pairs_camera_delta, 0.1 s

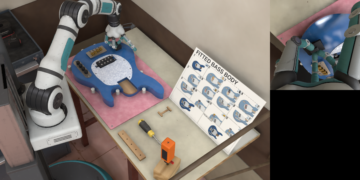R -106 -251 1976, 2 67 74, -70 54 -46, 11, tips 0 -17 133, 113 -37 129, 8 11 133, -7 9 133, -113 -36 129. Base. Camera 1354, -2 -67 -74

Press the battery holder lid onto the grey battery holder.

position x=+0 y=+0 z=+1 grip=-4 thumb thumb_x=+0 thumb_y=+4 thumb_z=-2 index index_x=-2 index_y=+1 index_z=+2 middle middle_x=-2 middle_y=-2 middle_z=-2 ring ring_x=+1 ring_y=-1 ring_z=-2 little little_x=+2 little_y=+0 little_z=+2 | base forward=+0 left=+0 turn_left=+0.0
